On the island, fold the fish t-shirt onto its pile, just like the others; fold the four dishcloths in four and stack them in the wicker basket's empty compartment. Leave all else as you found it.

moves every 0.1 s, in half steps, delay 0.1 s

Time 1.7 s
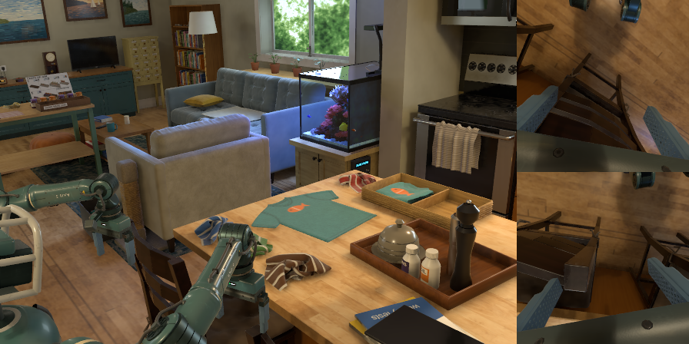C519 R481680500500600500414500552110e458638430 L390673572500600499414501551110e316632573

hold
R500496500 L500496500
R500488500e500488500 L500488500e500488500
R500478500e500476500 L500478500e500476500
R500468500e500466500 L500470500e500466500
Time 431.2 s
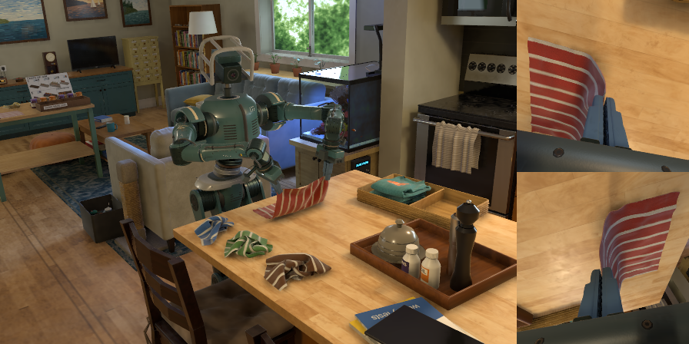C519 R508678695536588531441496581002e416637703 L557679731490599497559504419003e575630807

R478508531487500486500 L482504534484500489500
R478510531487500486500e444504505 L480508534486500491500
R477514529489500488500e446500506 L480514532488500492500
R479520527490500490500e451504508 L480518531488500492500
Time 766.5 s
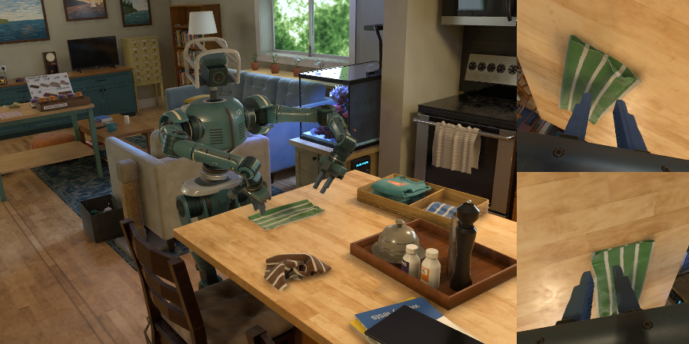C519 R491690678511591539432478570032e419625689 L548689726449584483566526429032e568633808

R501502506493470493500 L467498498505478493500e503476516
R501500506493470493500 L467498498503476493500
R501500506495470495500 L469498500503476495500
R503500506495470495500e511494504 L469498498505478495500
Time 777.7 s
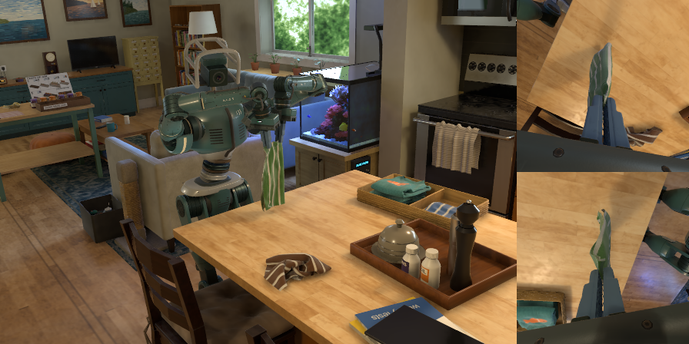C519 R500637710512598516418501557004e419592702 L513636727488598483582500443004e555597800

R484458513502532500500e478472514 L504458499500532498500
R484458513502532500500 L504458499500532498500
R484458513500532500500 L504460499502532500500
R486460513500530500500 L504462499502530500500
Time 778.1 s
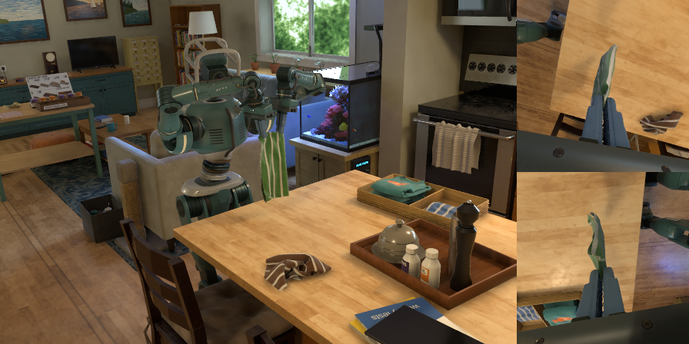C519 R496627713516598513434500575004e414586705 L514626727484598486566500424004e553596798

R491476508500518500500 L504478499500518500500
R498492502502506500500
L500500500
L500500500500500500500
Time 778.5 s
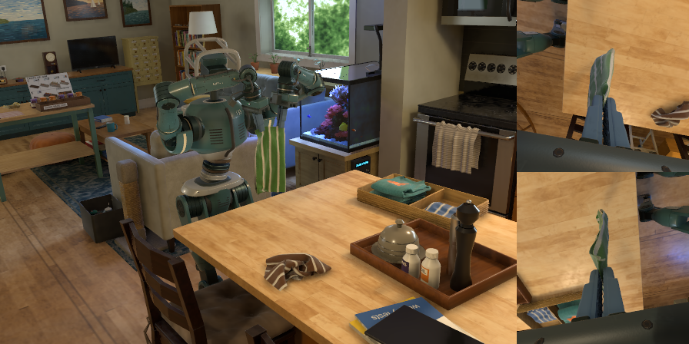C519 R496624714517598513441500581004e412584706 L514623727483598488559500419004e552596797

hold
hold
hold
hold
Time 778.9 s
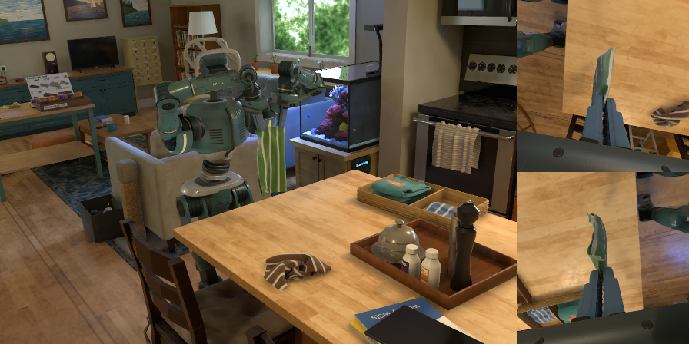C519 R496624714517598513441500581004e412584706 L514623727483598488559500419004e552596797

hold
hold
hold
hold
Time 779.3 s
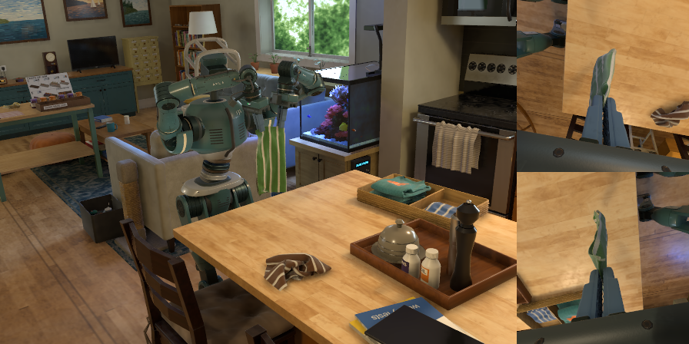C519 R496624714517598513441500581004e412584706 L514623727483598488559500419004e552596797

hold
hold
B500501499
B499503498
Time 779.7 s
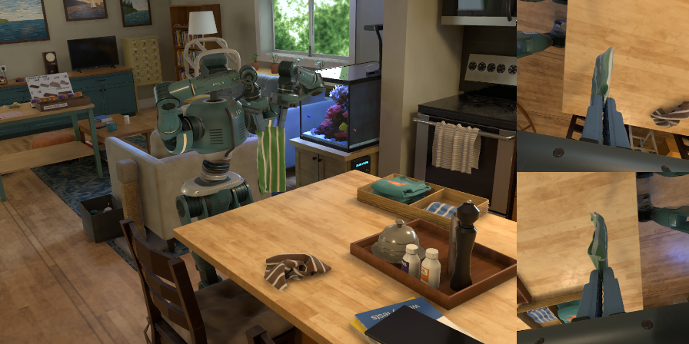C519 R496624714517598513441500581004e412584706 L514623727483598488559500419004e553596797

R500500500 B497505497
B496507495
B495509493
B494511491
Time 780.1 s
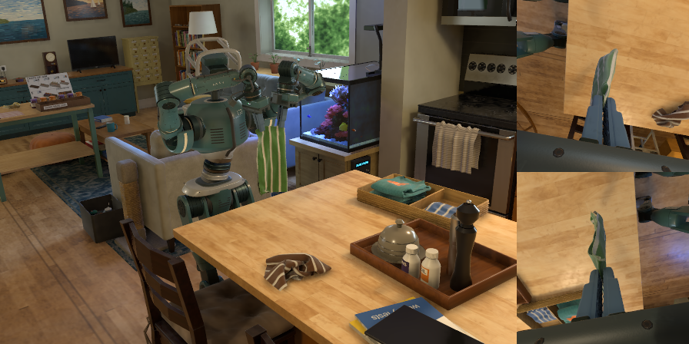C519 R496624717517598513442500582004e412584710 L514623729483598488558500418004e554596798

B493513490
B492515489
B491517487
B490519485
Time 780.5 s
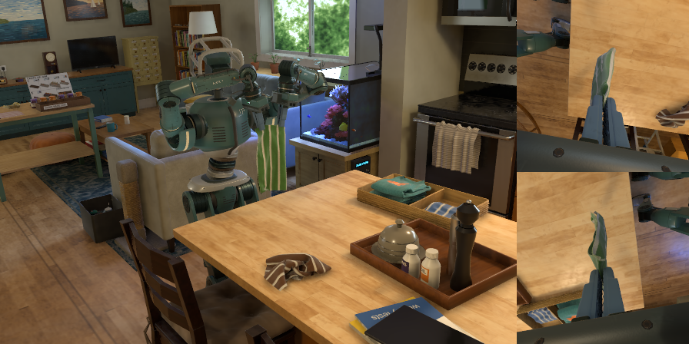C519 R496624721518598512445500583004e412584717 L515623733482598489555500417004e557596801

B490521484
B489522483
B488524482
B486526480
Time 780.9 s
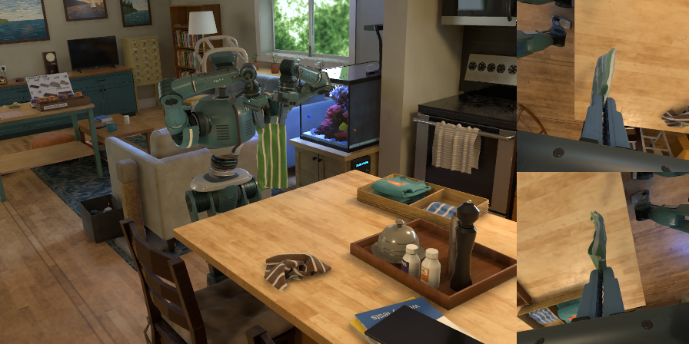C519 R496624728519598511449500586004e412584729 L516623739482598490551500414004e561596805

B486527479
B485529478
B484531477
B484532476
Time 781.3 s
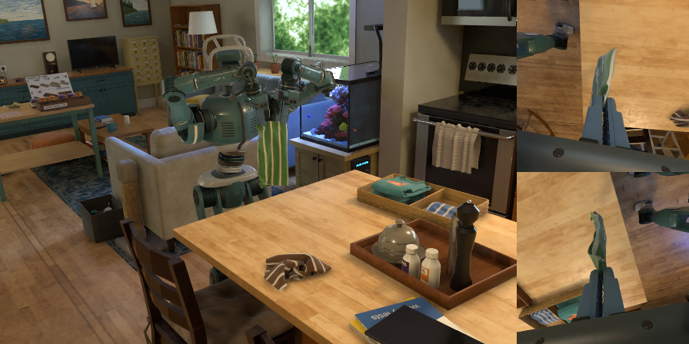C519 R497624738519598510456500590004e414584744 L518623747481598491545500410004e567596810

B484533475
B483534473
B482535473
B481537472
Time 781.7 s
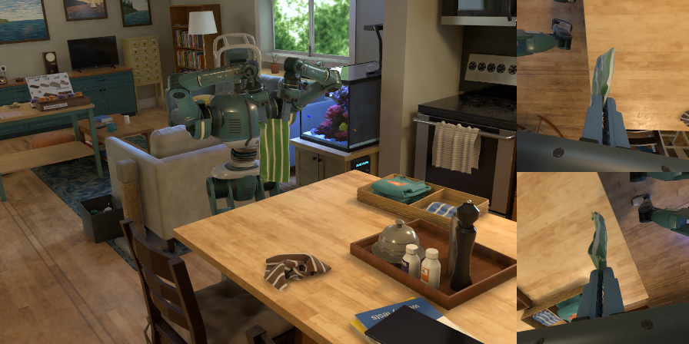C519 R499624748520598508463500593004e416584761 L520623756481598492537500407004e575596814

B481538472
B481538471
B481539470
B480539470
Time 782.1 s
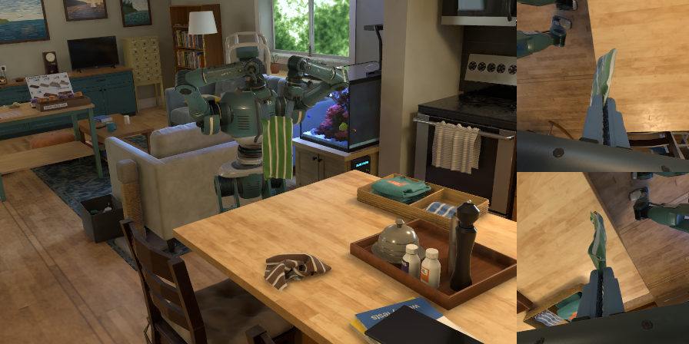C519 R502624760521598506471500596004e421584780 L524623765480598494529500404004e584596819

B480539470
B480540470
B480541469
B480541469
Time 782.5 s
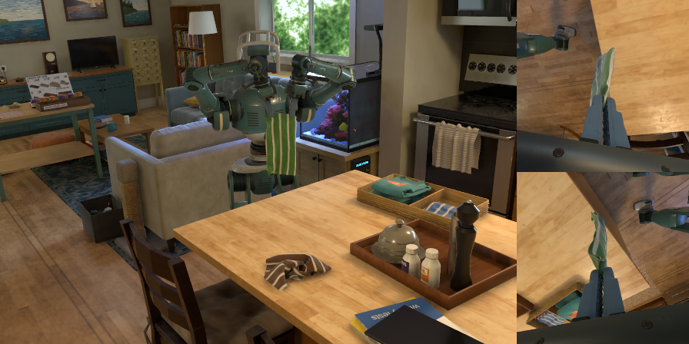C519 R507624772521598504481500598004e428584800 L529623775480598496519500402004e594596823

B480540470
B480540470
B480540469
B480539470
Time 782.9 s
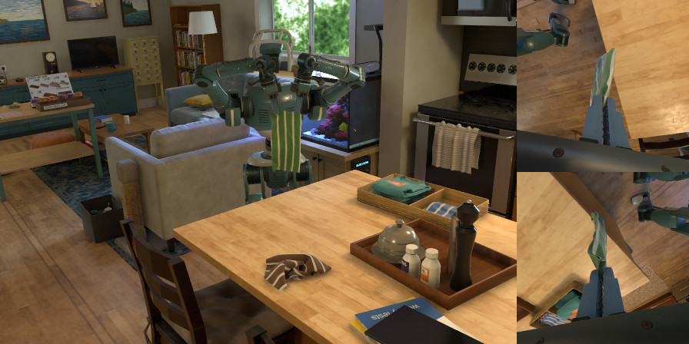C519 R513624783521598502490500599004e437584818 L535623785479598498510500401004e604596826

B480539471
B481538471
B481538471
B481537472
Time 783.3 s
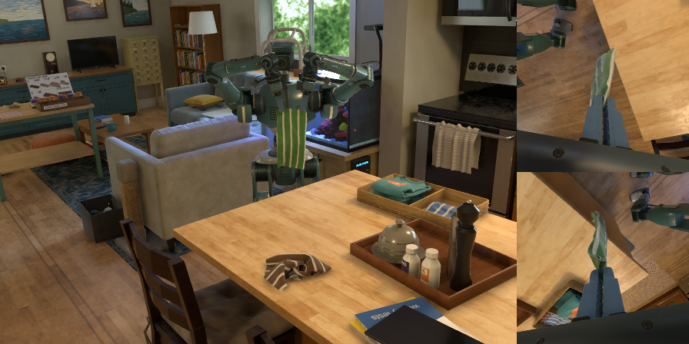C519 R519624794522598500499500600004e447584836 L542623793479598500501500400004e614596828

B482536472
B483535473
B483534474
B483533475
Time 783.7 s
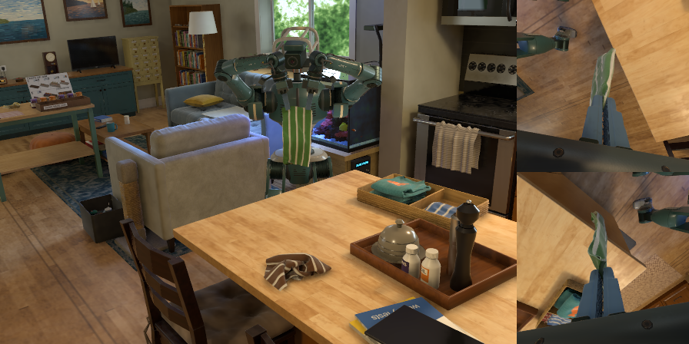C519 R526624803521598499507500600004e457584851 L549623800479598502493500400004e623596829

B484531476
B484530477
B485529478
B486527480
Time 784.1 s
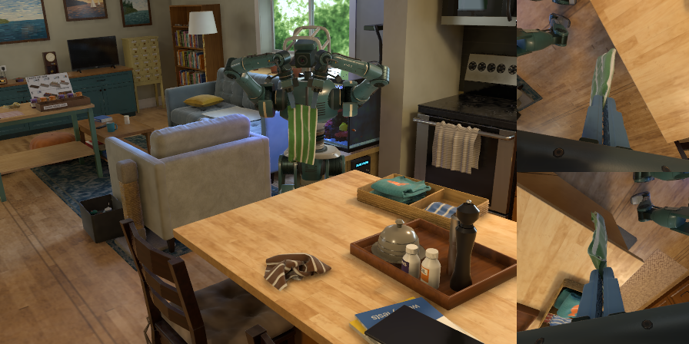C519 R533624810521598497515500599004e468584863 L555623806479598503485500401004e631596829

B487525481
B488524482
B489522483
B490520485
